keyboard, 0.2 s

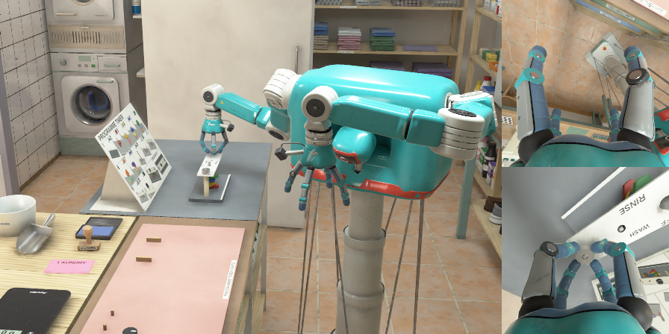R -136 782 2234, -1 100 1, -100 -1 -7, 28, tips 0 -21 123, 21 0 122, 0 20 122, -20 0 122. L 151 572 1333, 0 100 0, -86 0 51, 126, tips 0 73 123, 73 0 123, 0 -73 123, -73 0 123. Base. Camera 902, 0 35 93, 100 0 0

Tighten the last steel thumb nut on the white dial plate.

R> q23 z4 index 1 0 0
